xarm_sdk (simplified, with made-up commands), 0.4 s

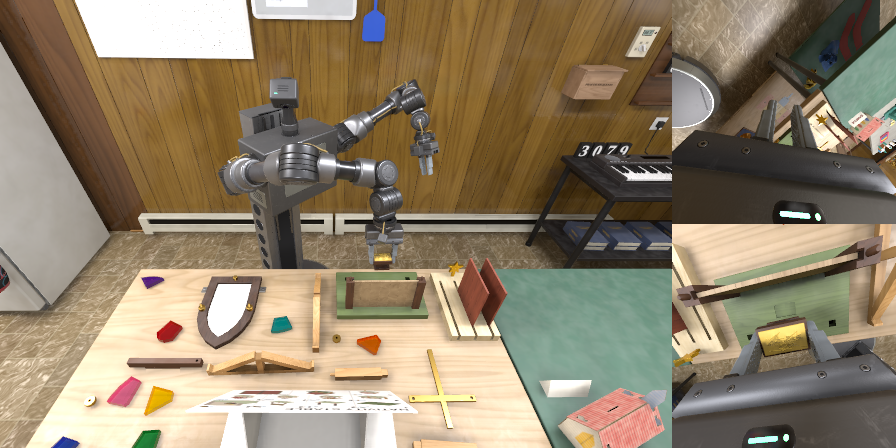R 588 -68 172, 12 -6 -99, -67 -74 -3, 59. L 438 400 253, 40 -9 -91, 91 -10 41, 21. Base. Camera 993 -685 882, -56 56 -62, 70 72 1
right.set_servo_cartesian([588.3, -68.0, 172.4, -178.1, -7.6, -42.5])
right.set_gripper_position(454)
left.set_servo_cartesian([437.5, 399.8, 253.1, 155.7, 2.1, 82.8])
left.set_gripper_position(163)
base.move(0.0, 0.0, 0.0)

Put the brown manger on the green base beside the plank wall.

right.set_servo_cartesian([596.8, -68.2, 91.8, -179.7, -10.0, -43.3])
right.set_gripper_position(377)
left.set_servo_cartesian([437.7, 398.8, 253.5, 155.7, 2.1, 82.8])
